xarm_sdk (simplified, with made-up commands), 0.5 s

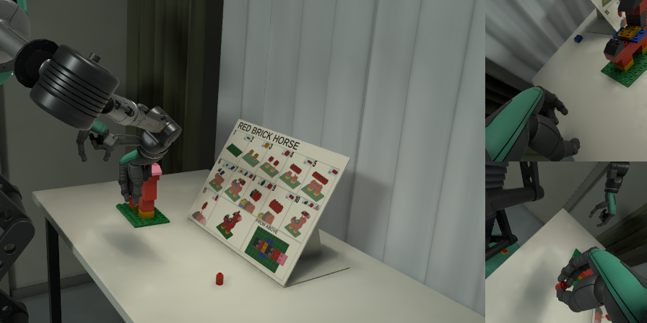R 336 -133 122, 3 6 -100, -14 99 5, 7, tips 15 36 124, 23 59 125, 6 58 125, -10 41 58, -22 40 52. L 351 274 107, 0 0 -100, -98 19 0, 28, tips 15 -17 124, 15 -77 125, 7 -44 74, -10 -40 66, -21 -39 60. Camera -11 -1219 537, 48 83 -27, 87 -49 6
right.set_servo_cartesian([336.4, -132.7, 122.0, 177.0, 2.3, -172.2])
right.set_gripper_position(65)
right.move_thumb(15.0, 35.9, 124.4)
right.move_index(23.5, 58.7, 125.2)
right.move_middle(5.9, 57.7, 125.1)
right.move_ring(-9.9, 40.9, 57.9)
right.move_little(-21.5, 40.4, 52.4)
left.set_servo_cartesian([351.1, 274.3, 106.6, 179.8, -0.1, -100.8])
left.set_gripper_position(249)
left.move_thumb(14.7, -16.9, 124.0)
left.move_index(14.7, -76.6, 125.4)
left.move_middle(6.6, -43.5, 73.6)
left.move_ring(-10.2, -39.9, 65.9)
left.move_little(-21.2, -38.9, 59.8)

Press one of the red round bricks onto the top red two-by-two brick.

right.set_servo_cartesian([388.6, -46.9, 202.8, 172.5, 5.9, -161.6])
right.set_gripper_position(0)
right.move_thumb(17.0, 52.0, 119.3)
right.move_index(22.5, 49.8, 122.2)
right.move_middle(5.7, 51.0, 122.2)
right.move_ring(-9.9, 43.7, 55.4)
right.move_little(-21.6, 41.6, 50.9)
left.set_servo_cartesian([351.2, 274.1, 106.7, 179.8, -0.1, -100.8])
left.set_gripper_position(248)
left.move_thumb(14.7, -17.0, 124.0)
left.move_index(14.7, -77.3, 125.4)
left.move_middle(6.6, -43.5, 73.7)
left.move_ring(-10.3, -40.4, 65.9)
left.move_little(-21.8, -39.6, 59.3)
